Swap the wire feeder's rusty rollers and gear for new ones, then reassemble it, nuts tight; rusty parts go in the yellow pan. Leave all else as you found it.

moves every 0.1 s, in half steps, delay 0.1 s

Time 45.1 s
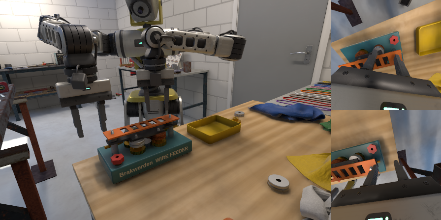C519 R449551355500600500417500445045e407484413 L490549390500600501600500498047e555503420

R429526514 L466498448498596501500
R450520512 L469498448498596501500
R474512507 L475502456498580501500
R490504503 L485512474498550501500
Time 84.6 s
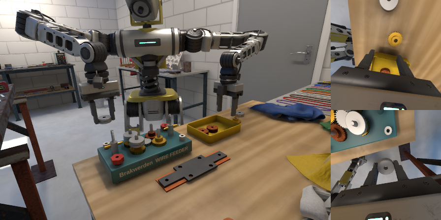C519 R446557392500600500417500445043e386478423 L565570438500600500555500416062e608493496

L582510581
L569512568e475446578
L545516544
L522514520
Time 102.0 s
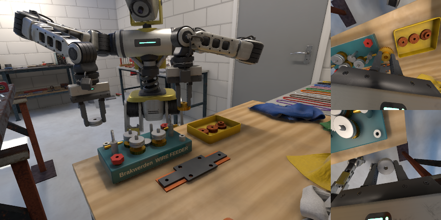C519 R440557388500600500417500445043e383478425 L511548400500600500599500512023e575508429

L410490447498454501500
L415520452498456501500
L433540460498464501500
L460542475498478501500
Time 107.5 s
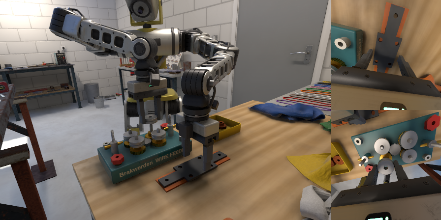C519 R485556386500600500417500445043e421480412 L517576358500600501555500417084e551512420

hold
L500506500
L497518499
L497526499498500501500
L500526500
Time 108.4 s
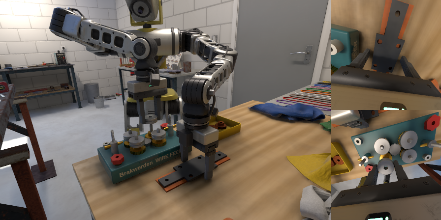C519 R485556386500600500417500445043e421480412 L517582357500600500555500417086e550515420

hold
L500500500500500500460
L500500500500500500460
L500500500500500500460
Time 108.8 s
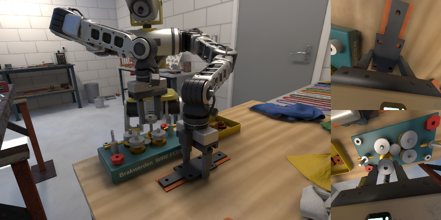C519 R485556386500600500417500445043e421480412 L517582357500600500555500417065e550515420

L500500500500500500490
L506486504500500500490
L515462508500500500490e530476502
R501502502 L533436517
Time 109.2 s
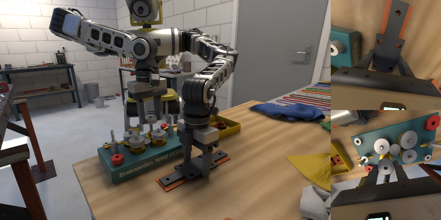C519 R485556386500600500417500445043e421480412 L518580358500600500555500417065e551514421

R501510502 L555422528
R501520502 L567422535
R501530502 L567424535
R500534500 L555436528
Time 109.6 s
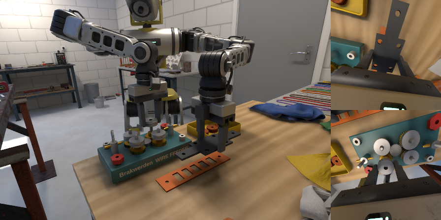C519 R485559386500600500417500445043e421481412 L530565364500600500555500417065e566507424

R500532500 L537456519
R500522500 L522474511
R500508500
hold
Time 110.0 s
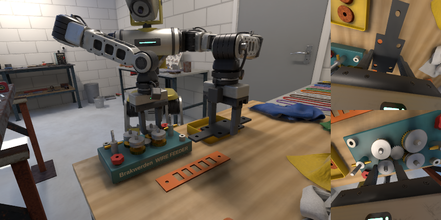C519 R485565386500600500417500445043e422485411 L537557368500600500555500417065e575504429

hold
hold
R498502501500500500514
hold
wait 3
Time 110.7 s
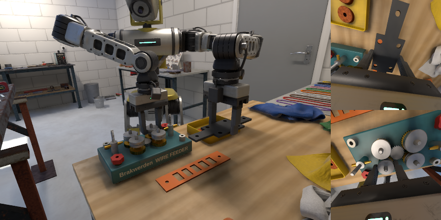C519 R485565386500600500417500445054e422485411 L537557368500600500555500417065e575504429

hold
R501490502 L487488502
R501474502 L469476505
R493458499 L439470509
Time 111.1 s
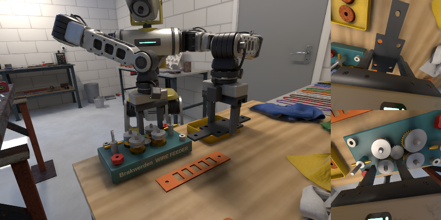C519 R485563386500600500417500445057e422484411 L534555368500600500555500417065e574503428

R478448500 L410476513e460490475
R450458503 L393482515e450488472
R417480504 L389486516e439490468
R393500506 L391486515
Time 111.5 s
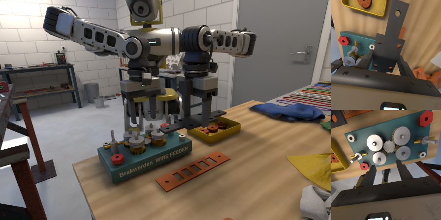C519 R478555386500600500417500445057e416479413 L516552371500600500555500417065e567501424

R384508506 L391486515
R384508506 L391484515
R388506506e412498538 L391484515
R406506505e431500536 L412492512
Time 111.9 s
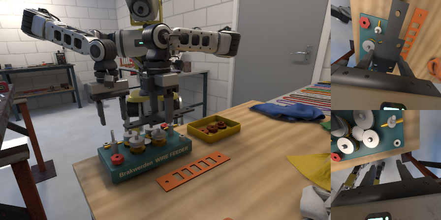C519 R453556387501600500417500445057e394478418 L492549374500600500555500417065e551501418

R434504502e455502526 L446504508
R464502500 L477508503
R487502502
hold
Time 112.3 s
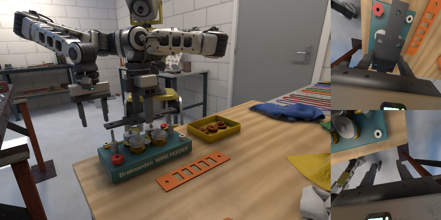C519 R440557388501600500417500445057e383478425 L481550376500600500555500417065e541500416

R500500500
hold
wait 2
L498504501
L498510501
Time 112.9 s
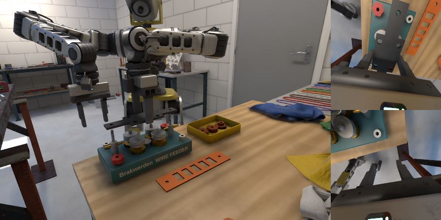C519 R440557388500600500417500445057e382478425 L481550376500600500555500417065e541501416

L498514501
L500514500
L500508500
hold
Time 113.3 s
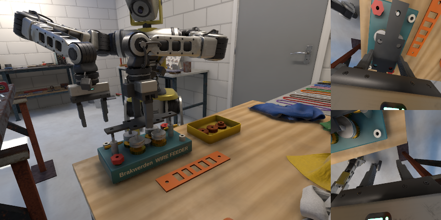C519 R440557388500600500417500445057e382478425 L481554376500600500555500417065e540502417

hold
L500516500
L500532500
L498536501
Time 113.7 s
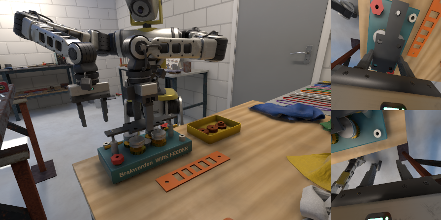C519 R440557388500600500417500445057e382478425 L481558376500600500555500417065e540505417

L498528501
L500516500
hold
L500500500
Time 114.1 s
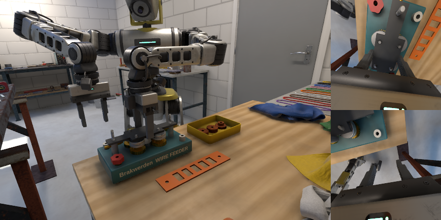C519 R440557388500600500417500445057e382478425 L481562376500600500555500417065e540507417

hold
R500500500500500500483 L501502502500500500510
L500502500499500498509
hold
L500500500
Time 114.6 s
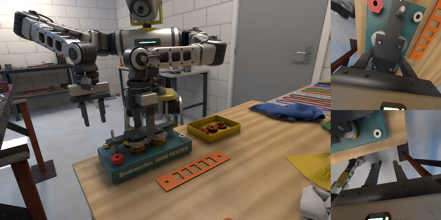C519 R440557388500600500417500445040e382478425 L481562376500600500555499417074e540507417

R502500499 L501498502
R509500491 L503482501500498500500
R516500478 L507466501501490502500e510480497
R531498459 L524468503501462502500e527480500
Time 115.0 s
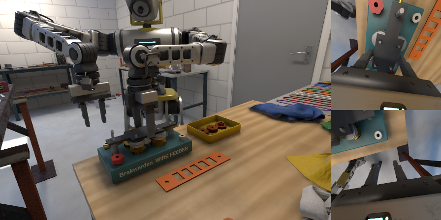C519 R441557387500600500417500445040e383478424 L481559376500600500556499417074e540506417

R543498444501500502500 L543480505500432500500
R548506440 L556488507500414500500
R541516445 L560494507502408499500
R524528468 L560496507502406499500
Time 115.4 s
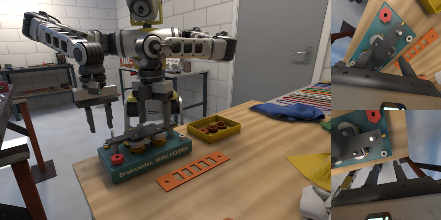C519 R450558375499600501417500445040e394480418 L491555377500600500590500456074e548504418

R508534489 L558496508500406500500e553502516
R501524497 L559496510500406500500e551500516
R500508500 L556500509500410500500e548504518
L546514506500428500500
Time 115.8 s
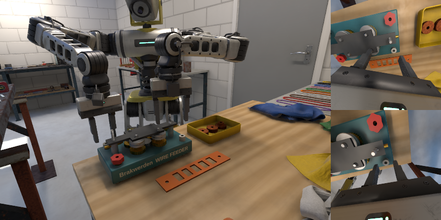C519 R452563372500600501417500445040e400485415 L504554379500600500597500525074e560505421

L531528504500448500500
L517540503500472500500
L505544502
L500528500
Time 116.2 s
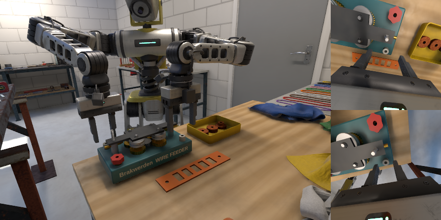C519 R452563372500600500417500445040e399485415 L510561380500600500583500555074e566508425

hold
hold
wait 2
R501516497 L499514498500500500466
R501530497 L500528496
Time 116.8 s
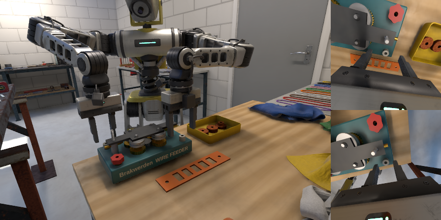C519 R452563372500600500417500445040e399485415 L510563380500600500584500555074e566510425

R500534500499500498500 L501534497
R500528500 L500528500
R500516500 L500516500
hold
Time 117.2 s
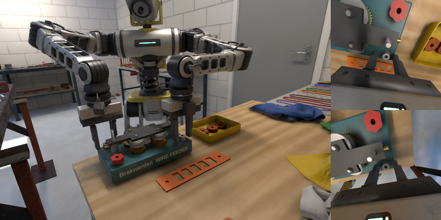C519 R452570372500600500417500445040e400488415 L510569379500600500584500555040e565513425

R500500500
hold
R500500500500500500460 L500500500500500500460
hold
hold
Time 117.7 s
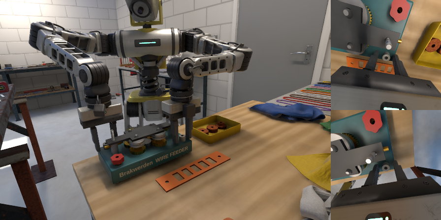C519 R452570372500600500417500445028e400489414 L510570379500600500584500555029e565513425

hold
R500498500 L500498500
R500484500 L500486500
R500468500 L500472500
R500448500e495464507 L500454500
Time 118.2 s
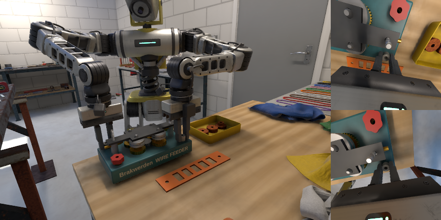C519 R452569372500600500417500445019e400488415 L510569379500600500584500555018e565513425

R500432500e498460505 L499438503
R502426499 L491432509
R506430495 L482436518
R527448473 L466440535e494470492
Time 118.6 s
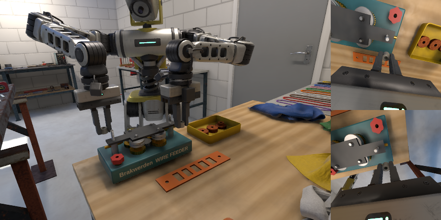C519 R453556372500600500417500445019e399480416 L509557380500600500584500555018e566508424

R546470454 L457448547
R542494458 L467482537
R526510476498500501500 L482512518
R512510489 L492516506
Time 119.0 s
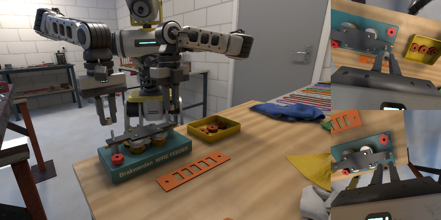C519 R460549364500600500417500445019e410480413 L501548388500600500584500555018e564504423

R503504496
hold
hold
hold
